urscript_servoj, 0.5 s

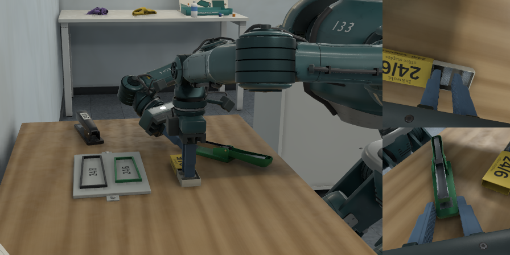R joints 63 50 -77 84 -48 94 -104, 374 -175 18, -60 62 -50, 72 70 0, 33. L joints 96 15 -104 100 -86 77 -97, 410 6 25, 1 0 -100, 0 100 0, 18. Torso joints 247. Base. Camera 613 1060 445, -18 -94 -29, -98 19 1
servoj([1.0924, 0.8658, -1.3392, 1.4670, -0.8336, 1.6407, -1.8092]) # right
rq_move(178) # right
servoj([1.6792, 0.2685, -1.8188, 1.7367, -1.5085, 1.3407, -1.6958]) # left
rq_move(213) # left
set_torso([0.247])
set_base([0.000, 0.000, 0.0000])

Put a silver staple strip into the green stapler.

servoj([1.0918, 0.8656, -1.3387, 1.4659, -0.8315, 1.6416, -1.8101]) # right
rq_move(210) # right
servoj([1.6656, 0.2660, -1.8286, 1.7346, -1.5229, 1.3287, -1.6933]) # left
